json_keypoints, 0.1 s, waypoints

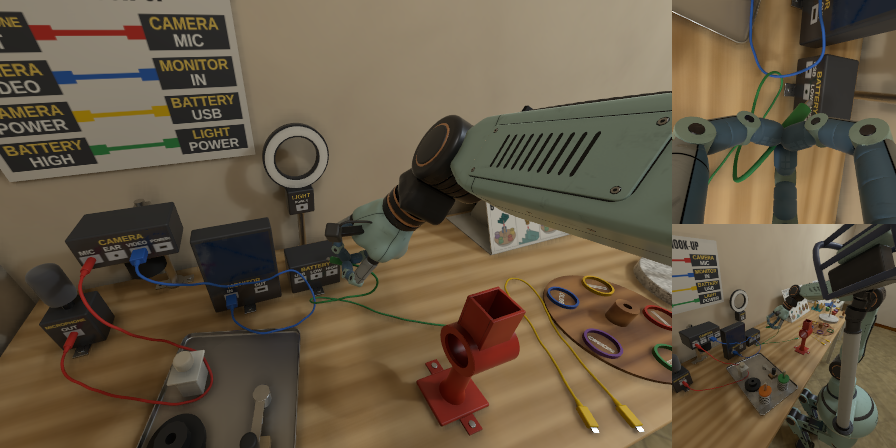R 442 52 160, 41 35 -84, 88 -40 27, 1, tips 0 -9 133, 5 3 130, -8 6 133. Base. Camera 106 182 487, 78 -26 -56, -32 -95 0
{"arm": {"points": [392.7, 9.8, 261.1, 433.2, 55.9, 157.5, 451.5, 47.6, 163.1], "thumb": [0.0, -8.8, 133.2], "index": [4.8, 3.5, 130.2], "middle": [-8.5, 6.3, 133.2]}, "base": [0.0, 0.0, 0.000]}

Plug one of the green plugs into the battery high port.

{"arm": {"points": [387.0, 28.3, 239.5, 442.9, 59.9, 137.6, 457.1, 47.1, 143.4], "thumb": [0.0, 0.0, 127.0], "index": [-3.1, -1.6, 124.2], "middle": [2.5, -1.6, 124.0]}, "base": [-0.4, -0.6, 0.000]}
